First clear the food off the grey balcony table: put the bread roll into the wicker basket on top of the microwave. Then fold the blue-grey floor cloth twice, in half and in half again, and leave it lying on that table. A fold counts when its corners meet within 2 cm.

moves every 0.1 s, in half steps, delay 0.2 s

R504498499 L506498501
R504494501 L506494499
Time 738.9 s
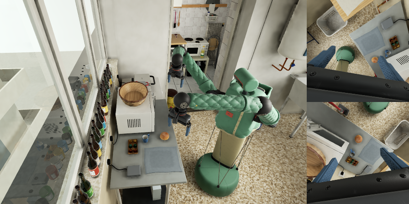C537 R547702574500600500577500437110e574679693 L539700443500600500423500564110e664668465

R504486501e491490493 L506488499e475510507
R504476501e491478493 L504476501e474498505
R506466499e489468491 L506464501e474486505
R506458499e489462491 L506458501e475482507
R504448499e493454491 L506448499e473478509
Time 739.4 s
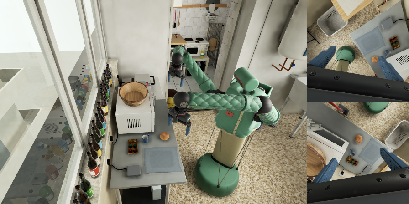C537 R547699574500600500577500437110e574675693 L539696443500600500423500564110e664664465

R504442501e493450491 L504444499e469476510
R504444501e491452491 L504446499e471474510
R504446499e491452491 L504448501e473474508
R504450499e491454491 L504452501e475474507
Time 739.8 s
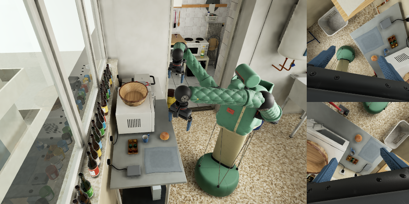C537 R547688574500600500577500437110e575665693 L539686443500600500423500564110e663655465

R504452499e491456491 L506452501e475476507
R504452501e491458491 L506452501e473476508
R506454501e489460491 L506456499e473478508
R506452501e491456491 L504454499e473478508
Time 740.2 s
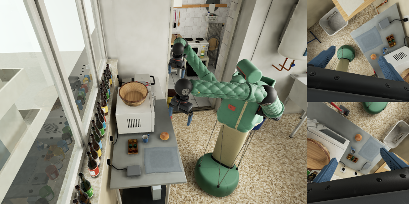C537 R547679574500600500577500437110e575656693 L539677443500600500423500564110e663646465

R504452499e491456491 L506452501e473478508
R504454499e491458491 L506454501e473478508
R504454499e489458491 L506454501e473478508
R504456501e489458493 L504456499e473478508
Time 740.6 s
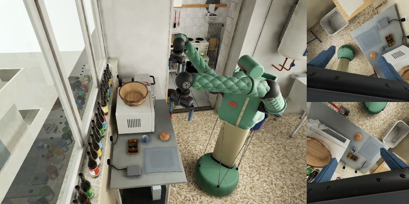C537 R547669574500600500577500437110e575647693 L539667443500600500423500564110e663637465

R504454501e489456491 L506454499e473478508
R506452501e491456491 L506454501e473476508
R506454499e489458491 L506456501e473478508
R506454499e489458491 L506454499e471478508
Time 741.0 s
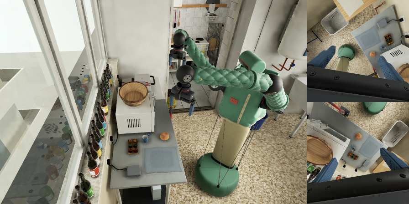C537 R547661574500600500577500437110e575638693 L539658443500600500423500564110e663628465

R504454501e489458491 L506454499e471478508
R504452501e491456491 L506452501e471478508
R504454501e491456491 L506454501e471478508
R506460499e489460491 L506460501e472478506
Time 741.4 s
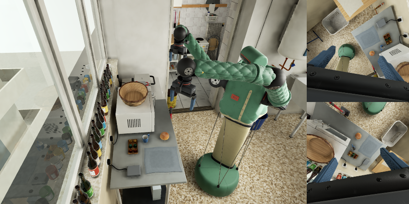C537 R547652574500600500577500437110e575629693 L539650443500600500423500564110e664618465

R506468499e485464494 L506468499e474480505
R506480499e487478492 L506480499e472496506
R504490501
hold
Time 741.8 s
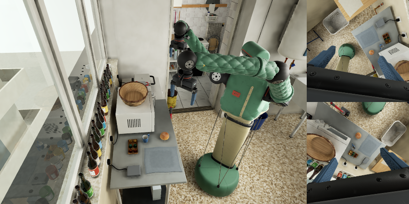C537 R547645574500600500577500437110e574622693 L540642443500600500423500563110e664610464

hold
hold
hold
R506518499
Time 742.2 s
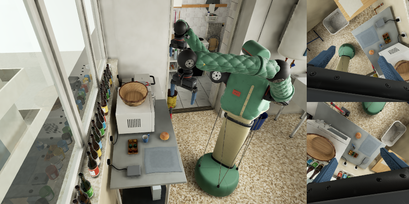C537 R547644574500600500577500437110e574622693 L539642443500600500423500564110e664611465

R501546496
R497574494
R493594493
R491614493
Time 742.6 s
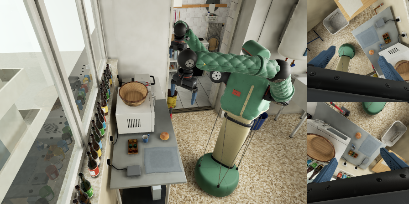C537 R547651573500600500577500437110e571626694 L540642443500600500423500564110e664611464

R491628491
R495632491
R495634491
R495630491500502502500
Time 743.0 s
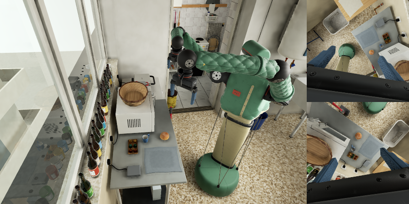C537 R544676571500600500577500437110e563639695 L539642443500600500423500564110e664611465

R495632491
R495634491
R491636491
R489632491
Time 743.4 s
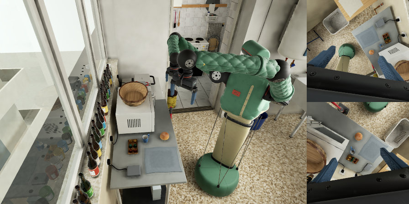C537 R542705569500600500577500436110e555651694 L540642443500600500423500564110e664610464

R491636491
R493634491
R493634491
R493632491
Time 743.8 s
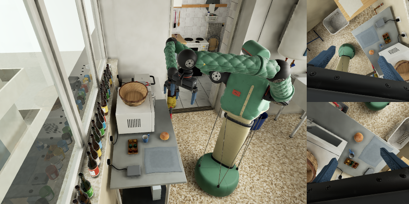C537 R539734567500600500577500436110e548662691 L539642443500600500423500564110e664610464

R493630493
R493618495 L506496501
R493604495
R493602495e494692501
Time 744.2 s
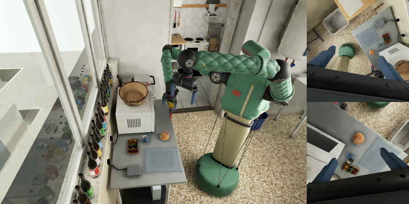C537 R537762565500600501577500436110e540682688 L539642442500600500423500564110e664610464

R493618495498502500500e508700499
R493630493e517692494
R491632493500502502500e522670485
R493628491
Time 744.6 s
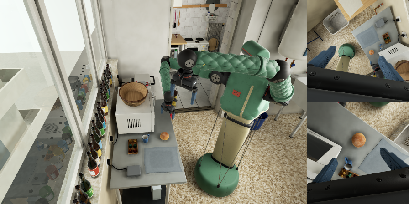C537 R535786563501600500576499435110e541715688 L539642443500600500423500564110e665610464

R493614489
R495598491
R495574495
R498552496
